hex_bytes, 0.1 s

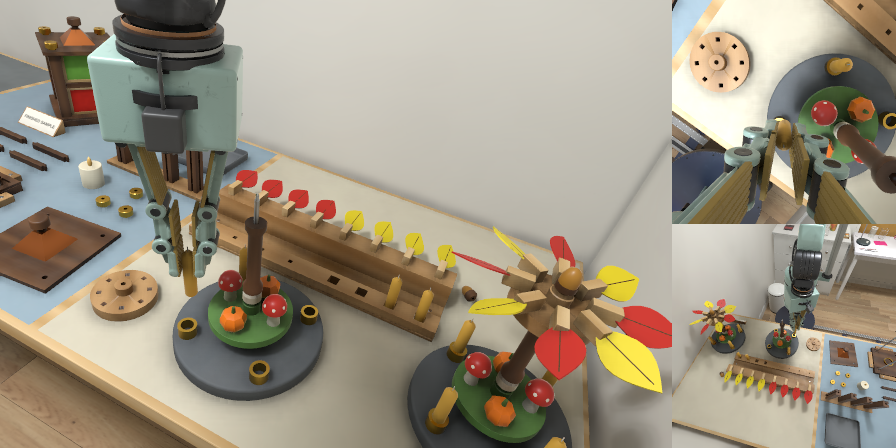R -127 361 408, 1 100 1, 100 -1 10, 15. Camera 512, 9 58 81, 99 -15 0

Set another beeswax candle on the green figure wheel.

7CE7F2818800800800F31
